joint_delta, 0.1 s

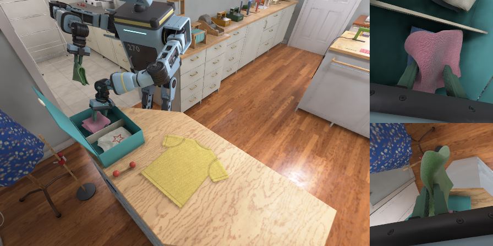R joints 132 53 -111 132 81 -84 9, 406 -246 278, 39 -15 -91, -85 32 -42, 10. L joints 88 13 -96 77 59 -63 -38, 571 5 74, 39 -14 -91, 85 -32 42, 45. Torso joints 502. Base. Camera 1063 804 818, -64 -31 -70, -44 90 0

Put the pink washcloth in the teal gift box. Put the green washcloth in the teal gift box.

R500500500500501500498497 L509513504530501485512500 B500500500
